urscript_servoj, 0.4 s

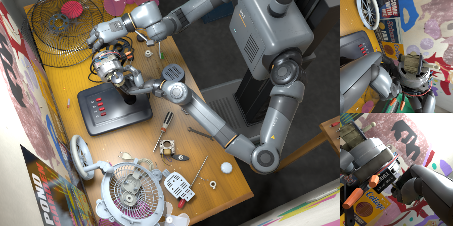R joints 44 13 -20 109 -8 -77 20, 675 -89 391, 64 -10 -77, 76 22 61, 0, tips 15 44 121, 24 49 124, 6 49 121, -14 43 56. L joints 50 64 -56 122 11 -26 -152, 614 3 370, 40 -86 30, -68 -7 73, 0, tips 18 -36 108, 24 -53 109, 6 -44 65, -13 -41 58. Torso joints 589. Base. Camera 675 587 1384, -16 -35 -93, -94 33 4
servoj([0.7710, 0.2197, -0.3561, 1.9071, -0.1414, -1.3487, 0.3470]) # right
rq_move(255) # right
set_thumb([0.015, 0.044, 0.121]) # right
set_index([0.024, 0.049, 0.124]) # right
set_middle([0.006, 0.049, 0.121]) # right
set_ring([-0.014, 0.043, 0.056]) # right
servoj([0.8640, 1.1101, -0.9826, 2.1329, 0.1894, -0.4603, -2.6560]) # left
rq_move(255) # left
set_thumb([0.018, -0.036, 0.108]) # left
set_index([0.024, -0.053, 0.109]) # left
set_middle([0.006, -0.044, 0.065]) # left
set_ring([-0.013, -0.041, 0.058]) # left
set_torso([0.589])
set_base([0.000, 0.000, 0.0000])

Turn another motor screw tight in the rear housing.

servoj([0.7756, 0.2184, -0.3580, 1.9094, -0.1417, -1.3558, 0.3461]) # right
set_thumb([0.022, 0.071, 0.106]) # right
set_index([0.023, 0.032, 0.115]) # right
set_middle([0.006, 0.041, 0.116]) # right
set_ring([-0.013, 0.043, 0.057]) # right
servoj([0.8656, 1.1104, -0.9817, 2.1327, 0.1860, -0.4615, -2.6576]) # left
set_thumb([0.019, -0.044, 0.103]) # left
set_index([0.024, -0.046, 0.105]) # left
set_middle([0.006, -0.045, 0.063]) # left
set_ring([-0.013, -0.042, 0.057]) # left
set_base([0.000, 0.000, 0.0002])
